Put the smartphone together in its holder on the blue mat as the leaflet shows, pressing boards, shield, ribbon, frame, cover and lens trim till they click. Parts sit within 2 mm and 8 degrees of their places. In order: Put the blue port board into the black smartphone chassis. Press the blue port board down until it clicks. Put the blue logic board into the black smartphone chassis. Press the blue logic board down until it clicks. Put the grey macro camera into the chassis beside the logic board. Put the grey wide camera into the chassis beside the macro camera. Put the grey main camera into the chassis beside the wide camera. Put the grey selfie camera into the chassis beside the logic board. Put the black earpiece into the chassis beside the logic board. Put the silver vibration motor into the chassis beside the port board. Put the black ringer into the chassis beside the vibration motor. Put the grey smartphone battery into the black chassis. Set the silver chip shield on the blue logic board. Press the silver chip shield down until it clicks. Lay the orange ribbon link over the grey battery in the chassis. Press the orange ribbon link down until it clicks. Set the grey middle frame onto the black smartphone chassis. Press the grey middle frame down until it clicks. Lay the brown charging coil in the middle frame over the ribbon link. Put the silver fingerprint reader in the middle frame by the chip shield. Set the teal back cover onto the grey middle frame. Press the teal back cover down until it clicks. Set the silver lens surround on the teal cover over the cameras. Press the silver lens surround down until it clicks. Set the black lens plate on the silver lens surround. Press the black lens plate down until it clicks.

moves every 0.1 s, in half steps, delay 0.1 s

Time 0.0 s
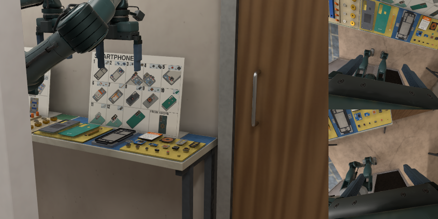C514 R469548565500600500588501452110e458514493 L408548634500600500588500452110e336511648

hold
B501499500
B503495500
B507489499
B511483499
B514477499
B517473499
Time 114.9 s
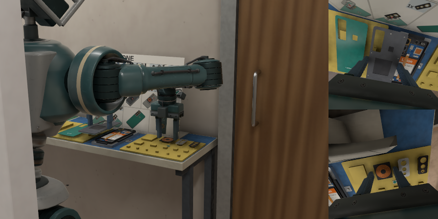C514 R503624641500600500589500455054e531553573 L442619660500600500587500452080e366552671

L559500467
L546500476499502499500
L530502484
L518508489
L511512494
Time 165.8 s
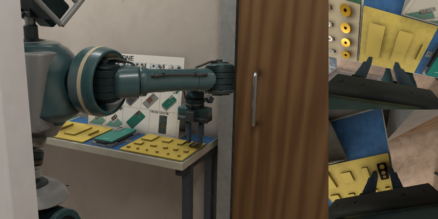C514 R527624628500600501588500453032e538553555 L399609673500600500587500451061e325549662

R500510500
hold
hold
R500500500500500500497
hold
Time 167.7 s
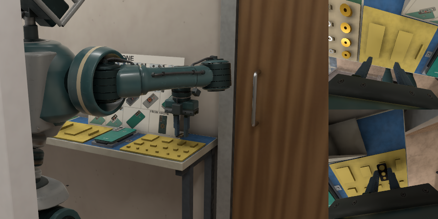C514 R516620634500600501588500453025e535552565 L399609673500600500587500451061e325549662

R404500556e457494580
R405500557
R404500556
R404500556
R404500556
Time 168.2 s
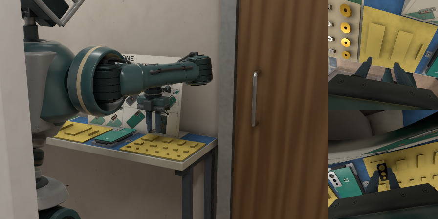C514 R488620650501600500588499452025e524552585 L399609673500600500587500451061e325549662

R405500554
R415500550501502501500
R426500543
R441502536
R455502526
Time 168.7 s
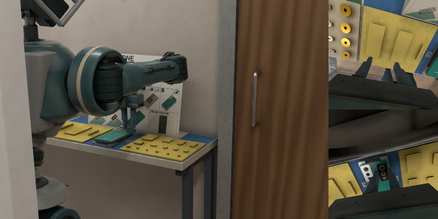C514 R467620662500600500587500451025e506554601 L399609673500600500587500451061e325549662

R470506519
R478508512
R488510508
R493506505
R497504503
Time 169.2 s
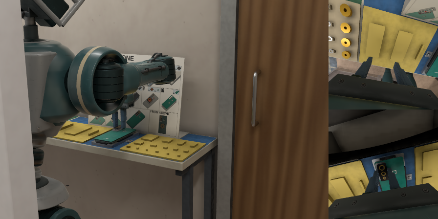C514 R457621668500600500587500451025e498555606 L399609673500600500587500451061e325549662

R499504501
hold
hold
hold
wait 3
R501500501500500500504
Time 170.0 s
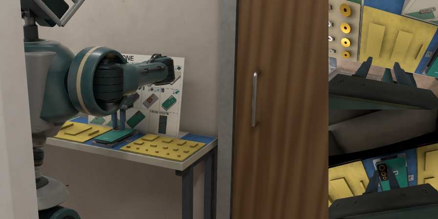C514 R456622668500600500587500451025e498556606 L399609673500600500587500451061e325549661

R500502500
hold
hold
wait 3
R500494500
R500488500500500500479
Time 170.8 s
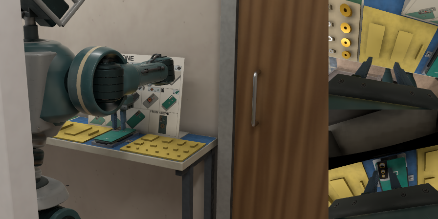C514 R456623668500600500587500451029e498556606 L399609673500600500587500451061e325549662

hold
hold
hold
hold
R500502500
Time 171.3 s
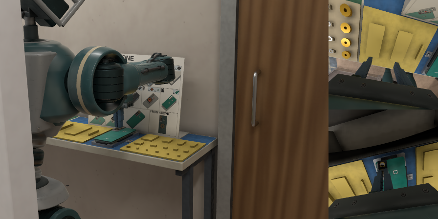C514 R456621668500600500587500451005e498555606 L399609673500600500587500451061e325549662

R500504500
R500508500
R500512500
R500514500
R500516500
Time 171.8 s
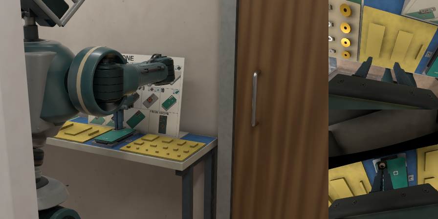C514 R456622668500600500587500451005e498556606 L399609673500600500587500451061e325549662

R500520500
R500522500
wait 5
R500514500
R500506500
R500496500
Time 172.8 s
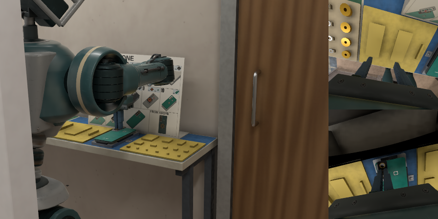C514 R456623669500600500587500451005e498556606 L399609673500600500587500451061e325549662

R503488497500500500540
R512484478500500500540
R526484456500500500540
R539484433500500500540
R548480417500500500540
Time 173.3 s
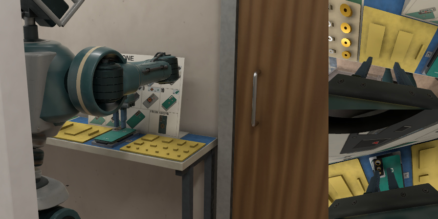C514 R459620664500600500587500451026e503554604 L399609673500600500587500451061e325549662

R552476410500500500536
R553472408
R553470408
R551470411e561476423
R545474420e551476425
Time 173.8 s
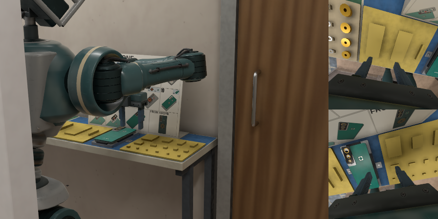C514 R472613642500600501587501451070e523549586 L399609673500600500587500451061e325549661

R538478432
R528486448
R520486466
R512494481
R505498491
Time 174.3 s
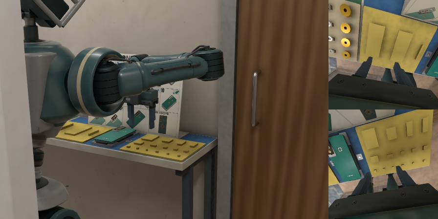C514 R481608626500600501587501451071e532545571 L400609673500600500587500451061e325549661

hold
R501500499
hold
hold
R494504513500500500460
R486508528500502500460
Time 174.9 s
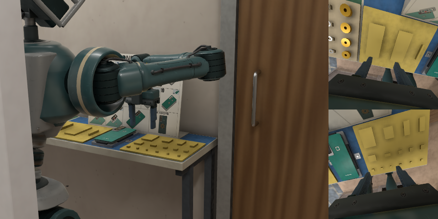C514 R482608625500600500587500451069e533545570 L399609673500600500587500451061e325549662

R473514548500502500460
R464520567500504500460
R455526583500504500461
R449528592500504500500
R447530595500504500500
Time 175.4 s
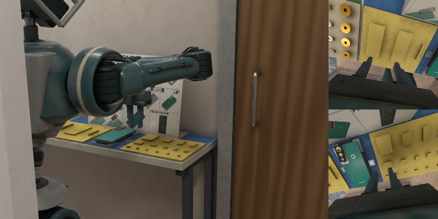C514 R473613641500600500586500449024e525548583 L400609673500600500587500451061e325549662

R450528595503504500500
R452526586503504500500
R459522576
R468514560500502500500
R475508545
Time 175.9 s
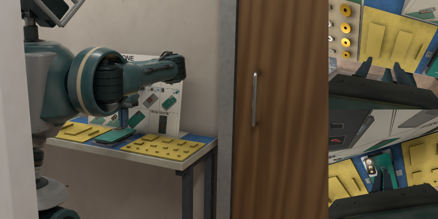C514 R461619663500600500584500446005e506553601 L399609673500600500587500451061e325549662

R483504531503502500500
R490506520503502500500
R495508514
R496508510
R499506507
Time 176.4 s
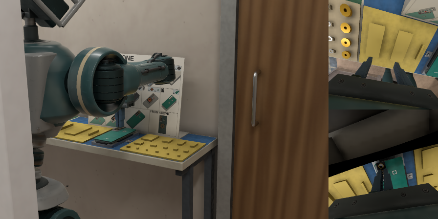C514 R458621669500600500583500445005e498555606 L400609673500600500587500451061e325549662

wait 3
R500500500
hold
hold
R500502500
R500504500
hold
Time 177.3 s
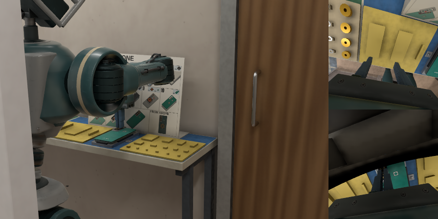C514 R457622670500600500583500445005e497556607 L399609673500600500587500451061e325549662

R500504500
hold
R500504500
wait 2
R499504499500494500500
R496504496500486500500
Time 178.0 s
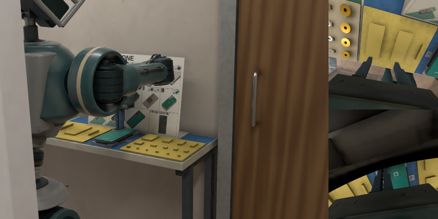C514 R457622670500600501584500445005e497556607 L399609673500600500587500451061e325549661

R495504493500482500500
R495504493499484501500
R497504494497490500500
hold
hold
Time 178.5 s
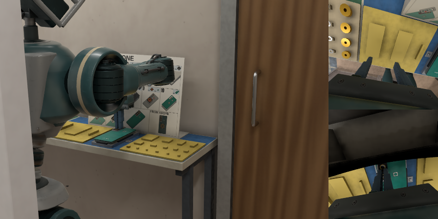C514 R457622669500600500589500455005e498556606 L399609673500600500587500451061e325549662

hold
hold
R497504497500490500500
R496504496500482500500
R494504495500478500500
R494504495500480500500
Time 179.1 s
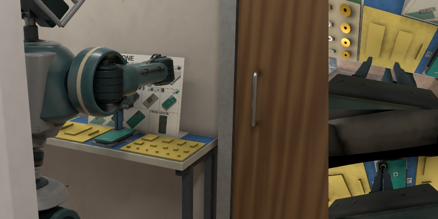C514 R456622669500600500593500462005e497556606 L399609673500600500587500451061e325549662

R496504496499486501500
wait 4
R499506499
R499510499
R499514499
R499518499
